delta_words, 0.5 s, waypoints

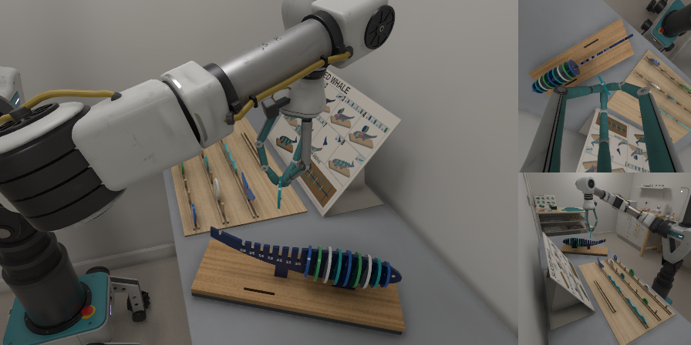R 62 358 476, -7 100 2, -39 -4 92, 1, tips 0 -7 197, 8 4 200, -5 1 197. Base. Camera 1429, 3 59 81, 100 -5 0

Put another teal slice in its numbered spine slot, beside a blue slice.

R right 45 down 26 near 73 cw 1 open 1t500509497i481489491m511495495 B500500500
